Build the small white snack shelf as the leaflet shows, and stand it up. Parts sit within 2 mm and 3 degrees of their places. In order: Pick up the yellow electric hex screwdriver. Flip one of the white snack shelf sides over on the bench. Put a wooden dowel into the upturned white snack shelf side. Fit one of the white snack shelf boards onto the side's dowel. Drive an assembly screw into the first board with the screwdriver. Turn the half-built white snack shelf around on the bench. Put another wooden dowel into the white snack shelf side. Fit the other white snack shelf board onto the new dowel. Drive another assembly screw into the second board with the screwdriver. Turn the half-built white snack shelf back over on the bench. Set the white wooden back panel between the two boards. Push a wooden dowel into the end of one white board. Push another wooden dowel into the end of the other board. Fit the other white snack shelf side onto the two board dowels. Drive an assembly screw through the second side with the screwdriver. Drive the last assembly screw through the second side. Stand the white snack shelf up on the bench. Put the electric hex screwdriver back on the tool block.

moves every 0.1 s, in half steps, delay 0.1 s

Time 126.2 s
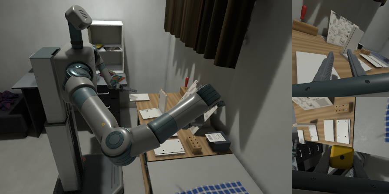C530 R551632424492584553499553415042e483607359 L480703633594498466473437428040e380627662

L433520491427462507500e463538475
L431530490427462507500e462544470
L433540491430462508500e460546467
L433556491430462508500e455554461
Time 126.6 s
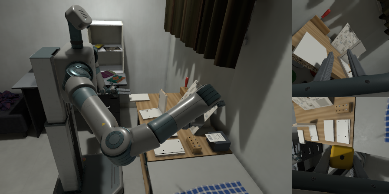C530 R551632424492584553499553415042e483607359 L469706632599493488489412454040e375632659

L438566492433464508500e457558457
L462578495447472505500e469566453
L490582500466482504500e487570453
L506560501482490503500e499552467
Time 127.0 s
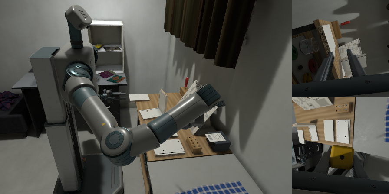C530 R551632424492584553499553415042e483607359 L459717631599498512499400493040e367643652

L506530501
hold
hold
hold
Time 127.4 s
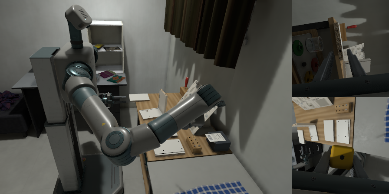C530 R551632424492584553499553415042e483607359 L460725631599500516500400500040e367649647

L525500504502500499500
L552500508502502499500
L571500511
L571500511
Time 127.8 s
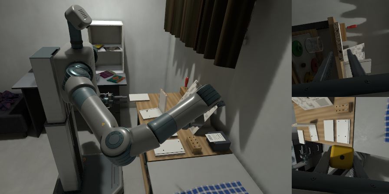C530 R551632424492584553499553415042e483607359 L464725631599500516500400500040e368650647

L569498510
L563498510
L543498506
hold
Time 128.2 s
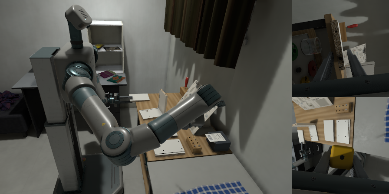C530 R551632424492584553499553415042e483607359 L477725633599500515500400500040e373653647

hold
hold
L498498501500500500460
hold
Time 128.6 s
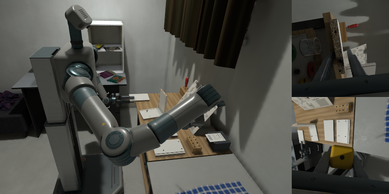C530 R551632424492584553499553415042e483607359 L480725633599500516500400500040e374654647

hold
hold
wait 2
L500494500
L500468497500504497500e505478518
